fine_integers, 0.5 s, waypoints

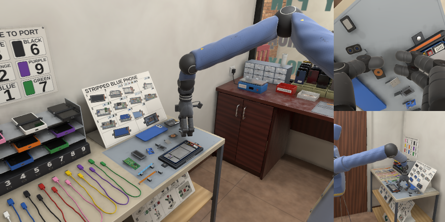R 810 -168 36, 0 0 -100, -86 51 0, 19, tips 0 -22 159, 15 20 161, -15 20 160. Base. Camera 84 557 636, 69 -58 -42, -65 -76 -1
80982,-16820,3637,-15573,27272,79,1943,0,-2174,15858,1517,2034,16052,-1517,2005,15984,0,0,0

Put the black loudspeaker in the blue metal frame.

85264,-26068,2947,-21940,22571,-59,1944,0,-2185,15854,1517,2044,16044,-1517,1975,15985,-5,-7,-1
